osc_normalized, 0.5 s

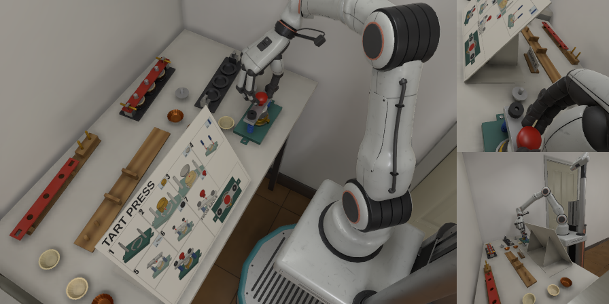R 470 -215 128, -16 10 -98, 55 84 -1, 29, tips 23 42 176, 33 92 177, 9 93 177, -14 61 79, -31 60 72. Base. Camera 152 467 973, 29 -45 -84, -83 -56 2

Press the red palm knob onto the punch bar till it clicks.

[-0.008, 0.001, -0.058, 0.000, 0.000, 0.000, 0.80, 0.014, 0.070, -0.038, 0.000, -0.034, -0.014, -0.002, -0.030, -0.015, 0.000, 0.000, 0.000, 0.000, 0.000, 0.000, 0.000, 0.000, 0.000]
